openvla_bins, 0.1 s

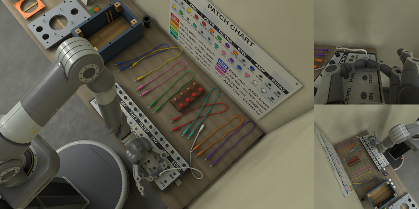R 7 284 1075, 63 77 7, -75 63 -20, 3, tips 0 -15 158, 30 94 176, 0 11 161, -30 95 177. Base. Camera 1184, -2 -32 -95

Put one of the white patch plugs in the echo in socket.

128 128 128 128 128 128 0 128 123 130 128 128 128 128 135 131 128 128 128 128 128 128
